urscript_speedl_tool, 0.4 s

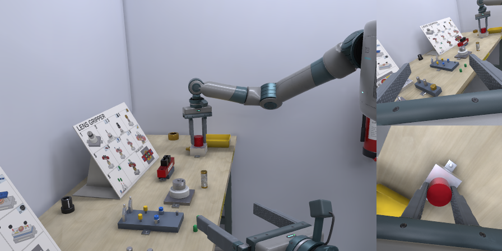R 25 489 1544, 0 100 0, -97 0 -24, 46. L 71 352 609, -51 7 86, 86 11 50, 128. Base. Camera 551, -1 26 97, 100 5 0

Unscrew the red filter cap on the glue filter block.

speedl(in_tool([0.001, 0.001, 0.000, 0.01, 0.00, -2.08]), a=5) # right
rq_move(183) # right
speedl(in_tool([0.000, 0.000, 0.000, 0.00, 0.00, 0.00]), a=5) # left
rq_move(0) # left
set_base([0.000, 0.000, 0.002])
